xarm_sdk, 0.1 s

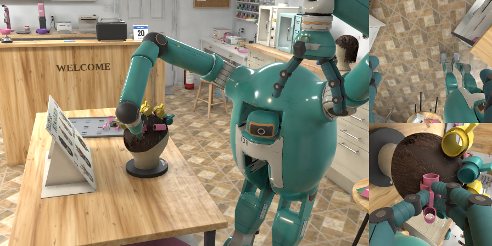R 380 -360 221, -66 -54 -52, -22 -53 82, 0, tips 0 -8 145, 12 9 146, -12 9 146. L 469 316 495, 0 0 -100, 0 -100 0, 126, tips 0 75 145, 12 -74 147, -12 -74 147. Base. Camera 1248 671 722, -69 -64 -34, -68 73 2
right.set_servo_cartesian([380.4, -359.9, 221.2, 122.6, 13.1, -42.0])
right.set_gripper_position(0)
right.move_thumb(0.0, -8.3, 144.5)
right.move_index(11.5, 9.0, 146.0)
right.move_middle(-11.5, 8.6, 146.4)
left.set_servo_cartesian([469.5, 316.3, 494.7, -179.9, 0.2, 0.1])
left.set_gripper_position(850)
left.move_thumb(0.0, 75.1, 145.5)
left.move_index(11.5, -74.1, 146.5)
left.move_middle(-11.5, -74.1, 146.5)
base.move(0.0, 0.0, 0.0)

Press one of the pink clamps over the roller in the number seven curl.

right.set_servo_cartesian([379.4, -360.9, 221.2, 122.4, 13.3, -42.3])
right.set_gripper_position(2)
right.move_thumb(0.0, 1.1, 140.6)
right.move_index(11.5, 0.3, 143.2)
right.move_middle(-11.5, 0.6, 143.6)
left.set_servo_cartesian([467.7, 314.6, 496.4, -179.9, 0.0, 0.1])
base.move(-0.2, -0.1, 0.0)
